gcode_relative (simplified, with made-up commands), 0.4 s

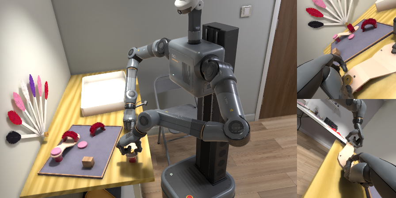R 420 -58 -8, 18 31 -93, 49 80 36, 0, tips 35 77 94, 29 109 121, 6 40 65, -13 38 59. L 511 152 54, -2 1 -100, -89 45 2, 23, tips 17 -19 108, 26 -73 109, 6 -44 75, -13 -40 66. Base. Camera 746 965 815, -35 -80 -50, -90 44 -8

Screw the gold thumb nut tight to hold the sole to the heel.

T1 M100 (index) 0.0 1.3 0.3
T2 G91 G1 X-3.3 Y3.8 Z-0.1 A0.0 B-0.5 C44.2 S18.2
T2 M100 (thumb) 0.9 -4.6 -1.0
T2 M100 (index) -0.2 3.8 -1.1
T2 M100 (ring) 0.1 0.0 -1.1
